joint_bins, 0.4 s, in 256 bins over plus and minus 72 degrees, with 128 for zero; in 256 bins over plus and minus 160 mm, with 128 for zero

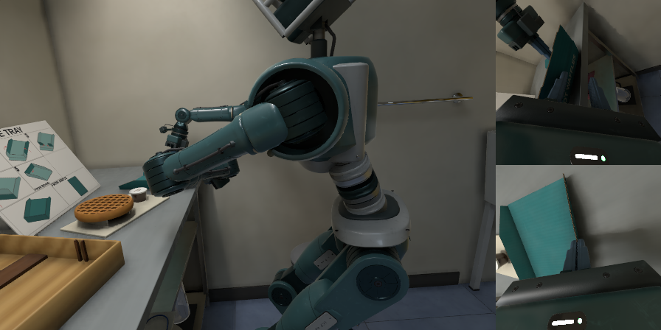R joints 76 36 -73 54 89 -72 7, 649 -267 843, 24 30 -92, 15 -95 -27, 1. L joints 67 3 -103 96 -6 -58 21, 461 -188 827, 73 -58 -36, -49 -8 -87, 40. Torso joints 319. Base. Camera -39 760 1147, 31 -91 -26, -95 -31 -6

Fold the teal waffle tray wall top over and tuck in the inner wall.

131 127 121 136 115 127 139 1 133 129 130 126 133 133 126 93 129 128 128 128
